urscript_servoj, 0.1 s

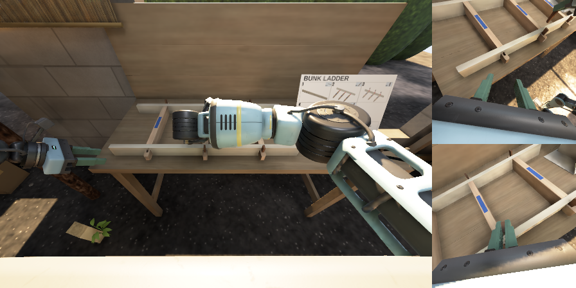R joints 112 -1 -99 80 -136 93 105, 605 20 142, 67 -27 -69, -37 -93 1, 6. L joints 139 91 -126 112 -69 40 -37, 476 394 144, 49 -51 -71, -71 -70 1, 46. Torso joints 424. Base. Head 0 48. Camera 183 0 531, 67 0 -74, 0 -100 0
servoj([1.9501, -0.0095, -1.7240, 1.4020, -2.3761, 1.6229, 1.8326]) # right
rq_move(240) # right
servoj([2.4234, 1.5846, -2.1929, 1.9616, -1.1983, 0.7015, -0.6483]) # left
rq_move(149) # left
set_torso([0.424])
set_base([0.000, 0.000, 0.0000])
set_head([-0.0019, 0.8387])

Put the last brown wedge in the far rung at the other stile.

servoj([1.9503, -0.0103, -1.7240, 1.4014, -2.3761, 1.6232, 1.8322]) # right
rq_move(255) # right
servoj([2.4233, 1.5855, -2.1930, 1.9608, -1.1966, 0.7017, -0.6507]) # left
set_base([0.000, 0.000, 0.0035])
set_head([-0.0031, 0.8390])
